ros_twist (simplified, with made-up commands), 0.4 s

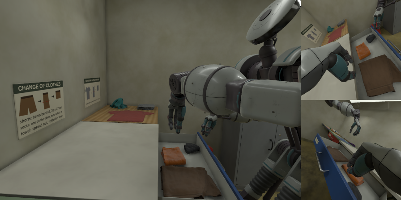R 289 -278 873, 37 39 -85, 56 63 53, 0, tips 21 47 153, 30 65 155, 6 68 154. L 544 103 1034, 0 0 -100, -20 98 0, 35, tips 21 -30 153, 30 -85 155, 6 -85 155. Base. Camera 626 879 1291, 6 -99 -16, -100 -6 2

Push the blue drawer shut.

right_twist: {linear: {x: -0.083, y: -0.054, z: -0.058}, angular: {x: 0.22, y: -0.27, z: -0.48}}
right_gripper: {position: 0.000}
right_thumb: {thumb_x: 0.005, thumb_y: 0.045, thumb_z: -0.014}
right_index: {index_x: -0.002, index_y: -0.032, index_z: -0.012}
right_middle: {middle_x: 0.000, middle_y: -0.014, middle_z: -0.005}
left_twist: {linear: {x: 0.000, y: 0.000, z: 0.000}, angular: {x: 0.00, y: 0.00, z: 0.00}}
left_gripper: {position: 0.035}
left_thumb: {thumb_x: 0.000, thumb_y: 0.000, thumb_z: 0.000}
left_index: {index_x: 0.000, index_y: 0.000, index_z: 0.000}
left_middle: {middle_x: 0.000, middle_y: 0.000, middle_z: 0.000}
cmd_vel: {linear: {x: 0.000, y: 0.000}, angular: {z: 0.000}}
